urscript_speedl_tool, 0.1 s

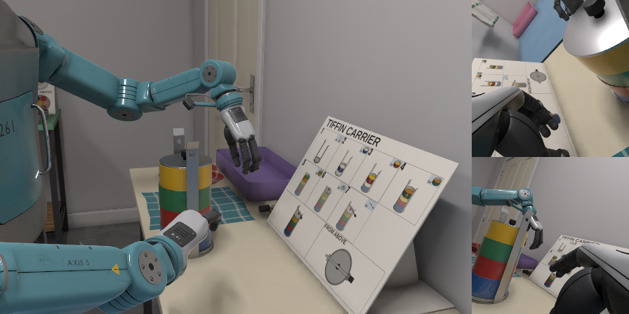R -74 341 657, -2 70 72, 58 -58 57, 96, tips 15 -11 123, 21 103 125, 4 104 126. L 20 296 991, 11 98 18, -51 -10 85, 30, tips 15 -24 125, 21 -69 125, 4 -69 125. Base. Camera 1232, 0 27 96, 100 -2 0

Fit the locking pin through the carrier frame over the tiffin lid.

speedl(in_tool([0.000, 0.000, 0.000, 0.00, 0.00, 0.00]), a=5) # right
rq_move(0) # right
set_thumb([0.000, 0.000, 0.000]) # right
set_index([0.000, 0.000, 0.000]) # right
set_middle([0.000, 0.000, 0.000]) # right
speedl(in_tool([-0.105, 0.018, 0.163, -0.14, -0.18, 0.30]), a=5) # left
rq_move(176) # left
set_thumb([0.000, 0.000, 0.000]) # left
set_index([0.000, 0.000, 0.000]) # left
set_middle([0.000, 0.000, 0.000]) # left
set_base([0.000, 0.000, 0.00])
